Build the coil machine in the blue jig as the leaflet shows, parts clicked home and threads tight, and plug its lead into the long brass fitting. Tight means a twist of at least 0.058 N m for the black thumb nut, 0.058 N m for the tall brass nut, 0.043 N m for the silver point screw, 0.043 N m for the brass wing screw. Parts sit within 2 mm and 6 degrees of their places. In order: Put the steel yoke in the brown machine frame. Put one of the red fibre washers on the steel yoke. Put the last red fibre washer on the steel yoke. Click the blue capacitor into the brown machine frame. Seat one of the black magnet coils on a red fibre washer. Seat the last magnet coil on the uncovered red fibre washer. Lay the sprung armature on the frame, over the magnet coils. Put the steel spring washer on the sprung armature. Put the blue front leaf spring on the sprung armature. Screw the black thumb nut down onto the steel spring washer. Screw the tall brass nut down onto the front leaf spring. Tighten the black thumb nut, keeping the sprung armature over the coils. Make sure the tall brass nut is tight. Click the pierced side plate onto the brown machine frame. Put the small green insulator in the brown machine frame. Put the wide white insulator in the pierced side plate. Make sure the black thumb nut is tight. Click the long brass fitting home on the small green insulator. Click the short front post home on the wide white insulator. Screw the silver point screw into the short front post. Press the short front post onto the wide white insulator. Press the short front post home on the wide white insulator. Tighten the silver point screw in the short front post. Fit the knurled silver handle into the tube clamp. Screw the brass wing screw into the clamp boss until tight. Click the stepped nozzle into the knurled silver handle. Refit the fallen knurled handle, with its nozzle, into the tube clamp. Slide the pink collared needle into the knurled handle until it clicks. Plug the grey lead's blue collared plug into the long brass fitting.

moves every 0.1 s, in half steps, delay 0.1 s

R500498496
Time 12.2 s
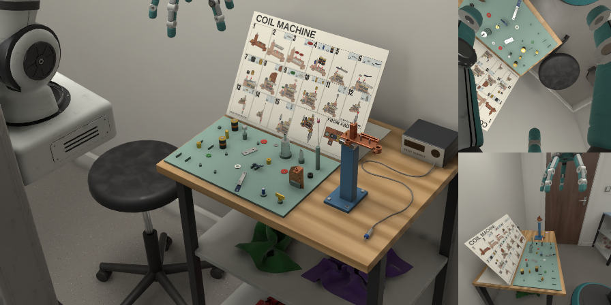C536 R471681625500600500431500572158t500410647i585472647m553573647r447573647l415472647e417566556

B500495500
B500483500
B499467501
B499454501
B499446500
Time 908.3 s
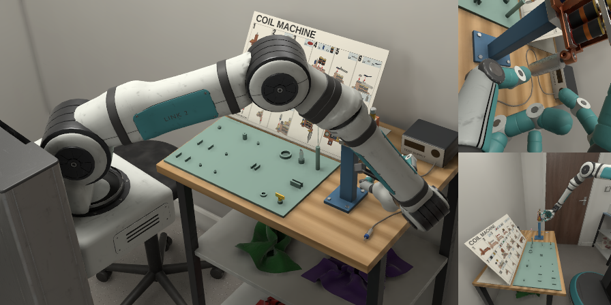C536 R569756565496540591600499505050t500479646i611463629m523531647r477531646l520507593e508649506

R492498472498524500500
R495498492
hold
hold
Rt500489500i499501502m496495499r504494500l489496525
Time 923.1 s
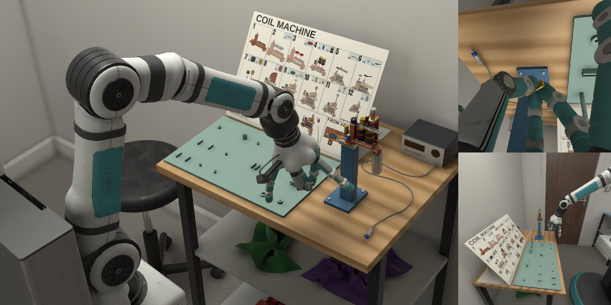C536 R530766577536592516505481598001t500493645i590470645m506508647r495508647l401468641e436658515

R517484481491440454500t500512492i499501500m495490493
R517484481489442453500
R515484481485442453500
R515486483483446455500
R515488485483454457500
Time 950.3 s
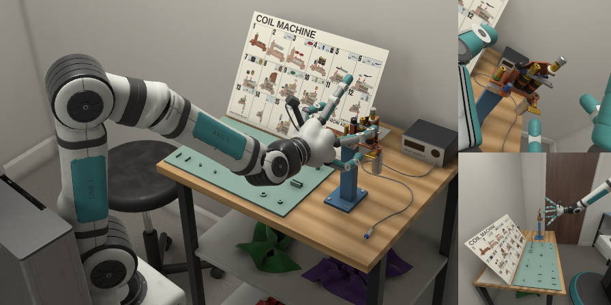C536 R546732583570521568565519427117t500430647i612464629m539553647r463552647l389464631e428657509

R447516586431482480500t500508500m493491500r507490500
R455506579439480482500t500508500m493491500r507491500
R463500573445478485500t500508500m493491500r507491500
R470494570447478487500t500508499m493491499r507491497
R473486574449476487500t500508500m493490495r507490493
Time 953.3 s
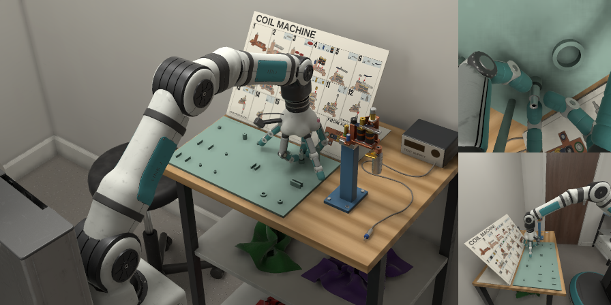C536 R530788631505600495579498561021t500481632i613464629m510515633r489515632l389464631e467688560

hold
R500498498t500503500m498497500r502497500
Rt500505500m497496500r503496500
Rm497495500
Rt500505500m497495500r503496500
Rt500505500m497495500r503496500
Rt500505500m497495499r503496500
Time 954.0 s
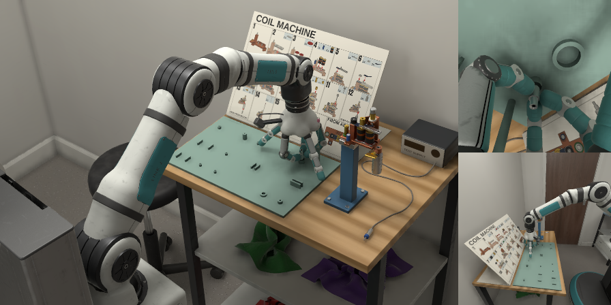C536 R530788632506600495579498561009t500487632i613463629m507510633r492510633l389464631e467688560

Rt500500499m499499499r501499499
Rt500502497i497501503m498498497r502498497l501500500
Ri494502505l503501502
Rt500504498m498497498r502497498l504501503
Ri494502505l502501502
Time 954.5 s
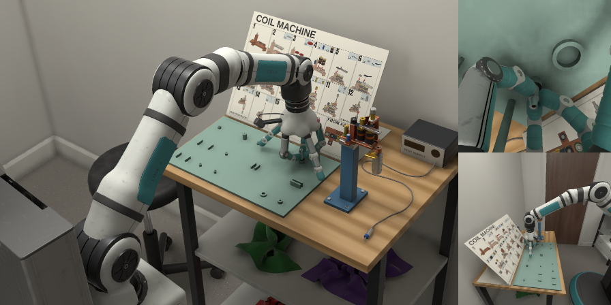C536 R530788632506600495579498561007t500488632i609464632m507509633r493509632l394465635e467688560

Ri494502505
Ri494502504l499500499
Ri494502504
hold
Ri497501502l502501502
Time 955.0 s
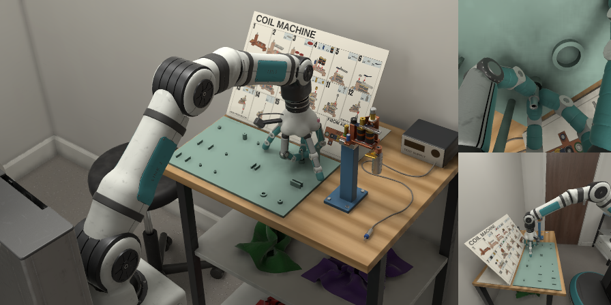C536 R530788632506600495579498561007t500489633i600467639m507509633r493509633l396466637e467688560

Rl504501502
hold
Rl501500500
Rl503501502
Ri501500499l499500499
Ri502499498m498498498r501498498
Ri503499498
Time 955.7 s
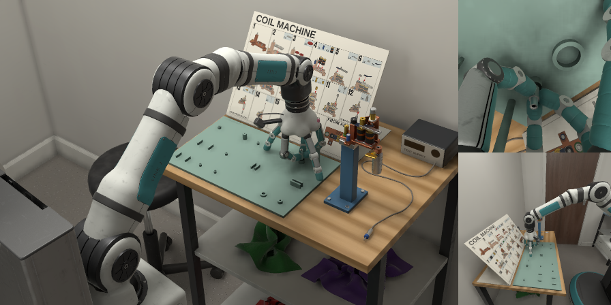C536 R530788632506600495579498561007t500489633i598468640m507509633r493509633l400468639e467688560

Ri503499498l497499498
Ri503499498l497499498
Ri503499498l497499498
Rm499498499
Ri503499498r502498499l498499498
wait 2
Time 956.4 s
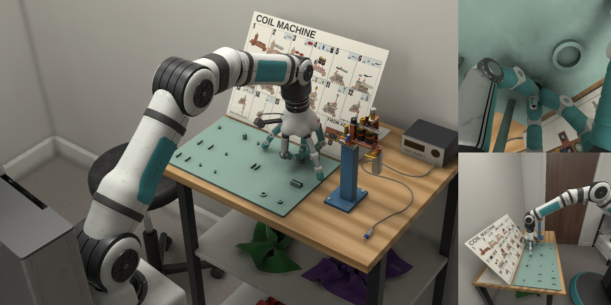C536 R530788632506600495579498561007t500489633i604466636m507509634r493510633l396466636e467688560

R502490496
R502482496
R500466498
R496456496
R475456488502500502500
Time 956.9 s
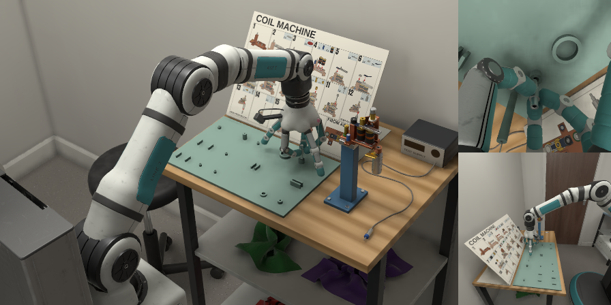C536 R530783631506600496579498561007t500489633i605466635m507509634r493510633l395466635e467687559

R450468477504500504500
R434500468504500506500
R434534466505500508500
R454546477505500508500
R477538489
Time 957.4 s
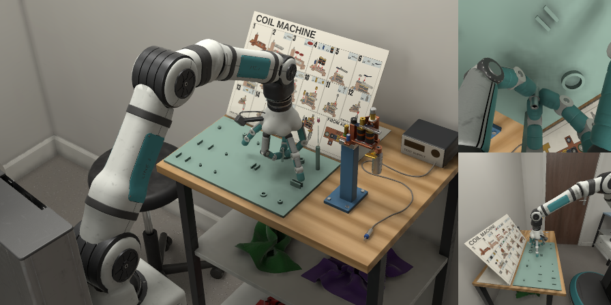C536 R516784625501600499579499561007t500489633i605466635m507509634r493510633l395466635e460677553

R494522494
hold
hold
hold
R502500498
R502504498
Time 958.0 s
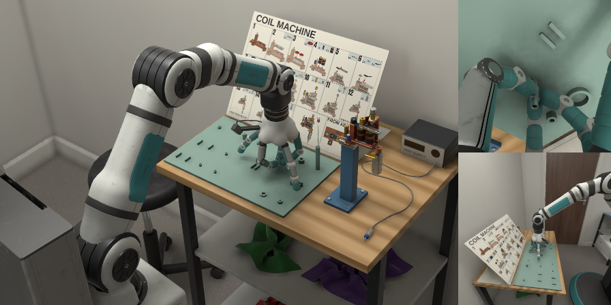C536 R515788625500600500579500561007t500489633i605466635m507509634r493510633l395466635e460678553

R505502492
R509500487
R511502483
R511504483
R509506485i501500499l497499498
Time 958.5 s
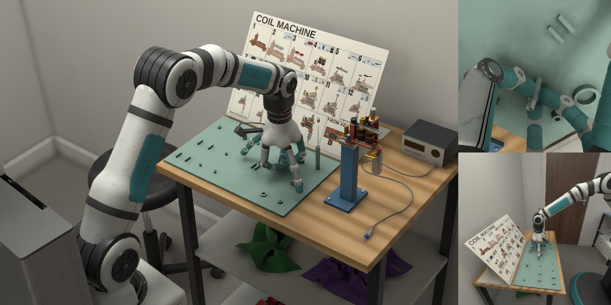C536 R517788623500600500579500561007t500489632i605466635m508509634r493510634l395466635e461677552

R509508485t500502499
R507512486m498498499l497499498
R505512488i501500499m498499499r502498498
R505512490t500503498i502499498
R503510492l499500499
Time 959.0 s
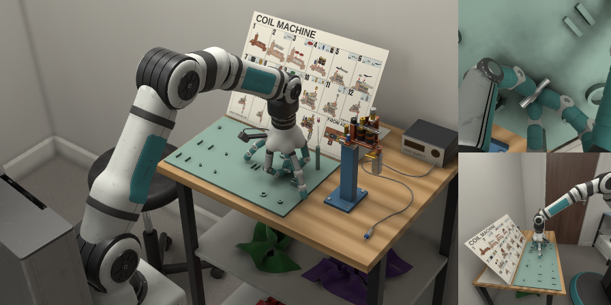C536 R519791620500600500579500561008t500488633i606466634m507509633r493511635l392465633e462678552

hold
hold
Rt500502499i502500499
Rt500501500i501500500m500499500r500499500
Rt500499500i499500501m501500500r500501500
Ri498500501m501501500
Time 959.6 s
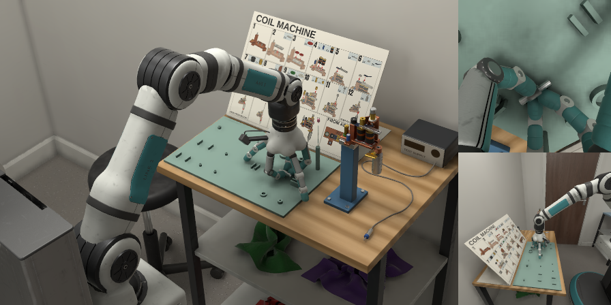C536 R519792619500600500579500561009t500488633i609465632m507510633r493511635l391465632e462678552

Rt500499500r499501500
Rt500499500m501501500r499501500
R500500498t500497500m502503500r497503500
Rt500492499i502500499m505507500r495506499l499500500
Ri503499498m505507500r494507499l498499498
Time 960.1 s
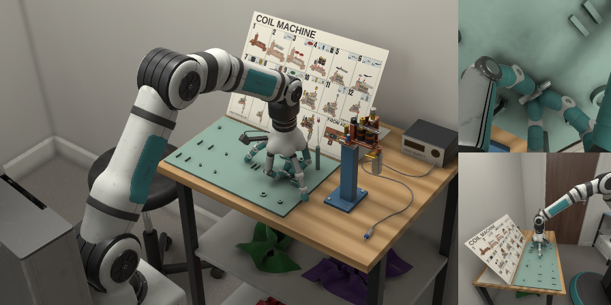C536 R519792619500600500579500561014t500485633i607465633m509512633r492513633l391465632e462678552

Rt500496500i504499497m503504500r494506499l497499498
Ri503499497r498501500
Ri503499498m499499500r501499500
Rr502498500
hold
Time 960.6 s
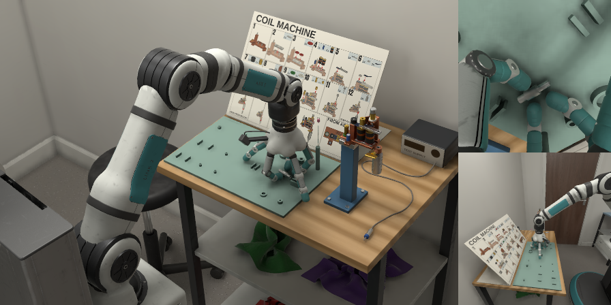C536 R519792619500600500579500561026t500480633i613463629m512517633r487518633l387464629e462678552

hold
R492498505
R487498509500502500500
R488500507
R496502500
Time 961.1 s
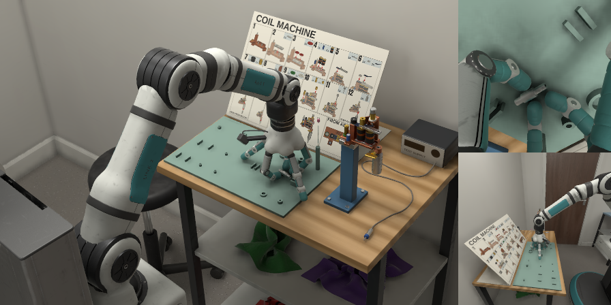C536 R518792621500600500580500560024t500480633i613463629m511516633r488517632l387464630e462678553

hold
hold
Rt500503500m498497500r502497500
Rt500505500m497496500r503496500
Rm497496500
Rt500505500m497496500r503496500
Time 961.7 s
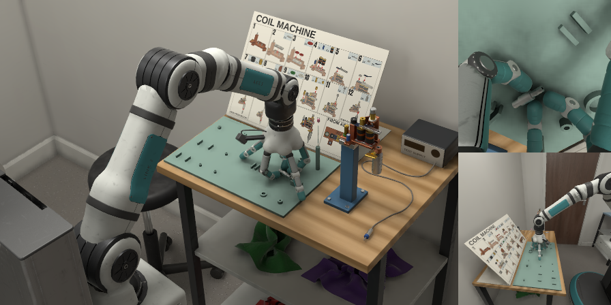C536 R517792621500600500580500560017t500483632i613463629m509513632r490514632l387464630e462678553

Rt500505500m497496500r503496500
Rm497496500r503496500
Rt500500501m497496500r500500501
Rt500499500m497496500r499501500
Rt500503498m499498498r502497498
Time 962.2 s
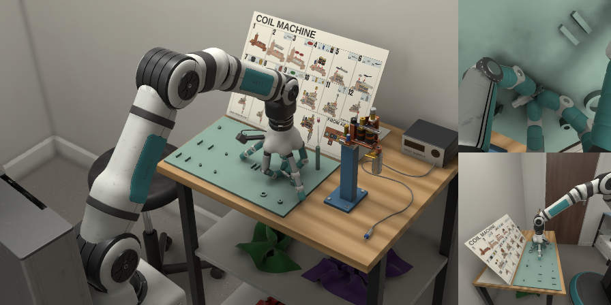C536 R517792621500600500580500560008t500488633i613463629m506509633r492511633l387464630e462678553

Rt500509493i497501503m496495494r505493494l503501502
Rt500514489i494502505m494492491r508489491l506502505
Rt500513489i493503506m493491490r508489490l506502505
Rt500512491i494502505l506502505
Ri494502505l506502505
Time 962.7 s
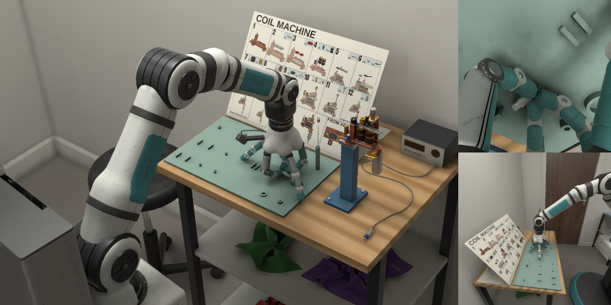C536 R517793621500600500580500560004t500490631i609465633m505506631r493510631l392465633e462678553

Ri494502505l506502505
Ri494502505l506502505
Ri494502505l506502505
R500492498
R500478498i492502506r507489490l507502505
R500462498
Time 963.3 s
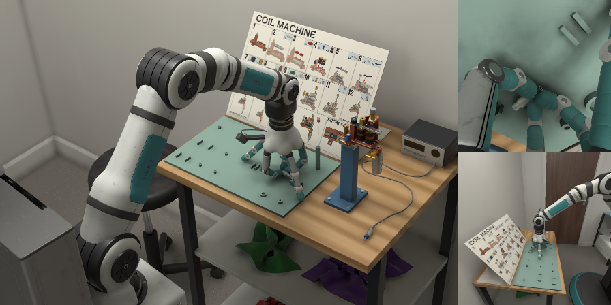C536 R517791621500600499580500560004t500490631i605466637m505506631r493510632l396467637e461678552

R500448498
R500454498l503501502
R500476498i499501501l504501502
hold
hold
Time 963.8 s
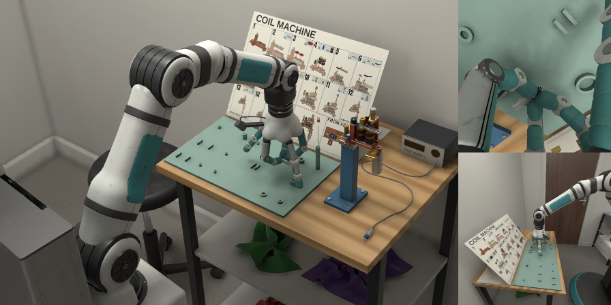C536 R517783621500600500580500560004t500490631i600467640m505506631r493510632l403469642e459675550

Rl504501502
Rl494498495
Ri501500499l492498495
Ri493502504l491497494
Ri494502504l491497493
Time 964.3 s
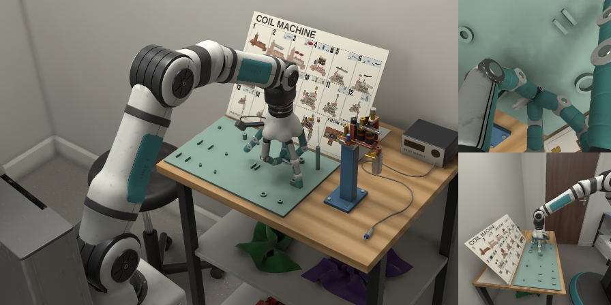C536 R517783621500600500580500560004t500490631i596469642m505506631r493510631l398467638e459675550

Ri498501501
Ri502499499l493498494
Ri502499499l494498495
hold
hold
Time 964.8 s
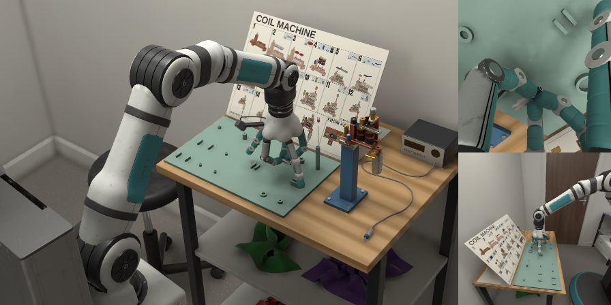C536 R517783621500600500580500560004t500490631i593470644m505506631r493510631l389464630e459675550

hold
Ri505498497
Ri500500499
Ri498501501
Ri498501501
Ri502499499
hold
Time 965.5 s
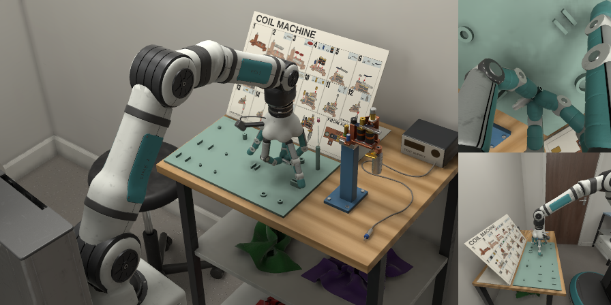C536 R517783621500600500580500560004t500490631i590471646m505506631r493510631l388464630e459675550

hold
Ri501500499
hold
hold
Ri504499497
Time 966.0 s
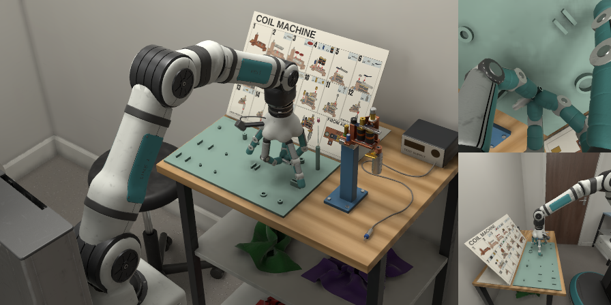C536 R517783621500600500580500560004t500490631i592470645m505506631r493510631l388464630e459675550

Ri494502503
Ri491503504
Ri489503505
hold
Ri495502502
